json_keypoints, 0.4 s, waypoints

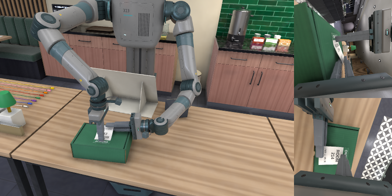R 626 -85 97, 2 0 -100, 100 0 2, 0. L 542 -73 102, 1 -99 -12, 0 -12 99, 10. Base. Camera 1336 179 724, -87 -7 -48, -10 99 4
{"right": {"points": [622.7, -84.9, 217.2, 615.6, -84.9, 97.0, 635.6, -84.9, 97.4]}, "left": {"points": [540.9, 46.3, 116.8, 541.6, -74.6, 117.0, 541.6, -70.9, 87.0]}, "base": [0.0, 0.0, 0.000]}

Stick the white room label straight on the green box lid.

{"right": {"points": [622.8, -84.2, 211.4, 615.5, -84.3, 91.3, 635.5, -84.3, 91.7]}, "left": {"points": [540.8, 65.6, 120.2, 541.4, -55.3, 120.4, 541.4, -51.6, 90.4]}, "base": [-0.1, 0.1, 0.000]}
